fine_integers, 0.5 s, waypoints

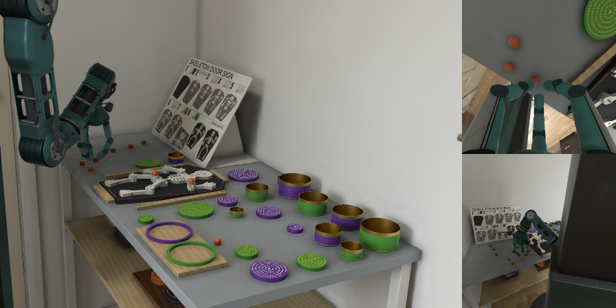R 118 288 51, 1 0 -100, 69 -73 1, 19, tips 0 -18 153, 15 9 152, -15 9 152. Base. Camera 658 -1321 593, -9 95 -30, 99 10 4
11848,28832,5148,29145,11586,208,1909,0,-1834,15279,1530,884,15202,-1518,876,15195,0,0,0

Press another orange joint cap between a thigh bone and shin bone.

11076,29171,3893,29180,11703,114,1943,0,-1788,15232,1478,859,15152,-1484,862,15169,-3,-2,8
